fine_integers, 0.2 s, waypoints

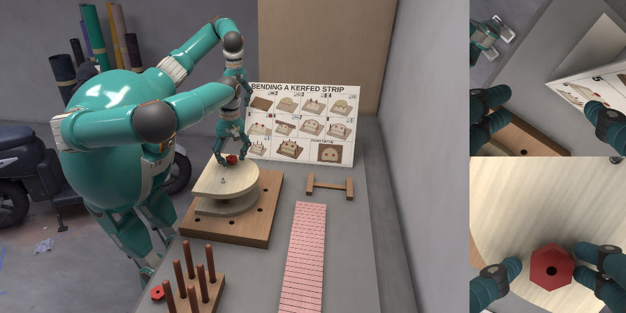R 400 33 162, 0 0 -100, -73 -68 0, 44, tips 0 -31 146, 12 30 146, -12 30 147. L 300 291 226, 0 1 -100, 69 72 0, 62, tips 0 40 146, 12 -39 147, -12 -39 147. Base. Camera 815 -774 739, -38 76 -53, 91 42 -6
39960,3275,16190,-28786,12516,74,4365,0,-3088,14552,1152,3015,14639,-1151,2959,14696,29966,29110,22561,-11733,-29095,-94,6201,0,4017,14574,1151,-3875,14669,-1152,-3913,14688,0,0,0

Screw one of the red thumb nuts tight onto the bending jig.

39864,3305,16090,-31393,-1213,92,4286,0,-3036,14548,1151,3012,14634,-1152,2946,14702,29934,29081,22536,-11733,-29094,-93,6129,0,3990,14571,1152,-3908,14672,-1151,-3879,14685,-15,-17,2
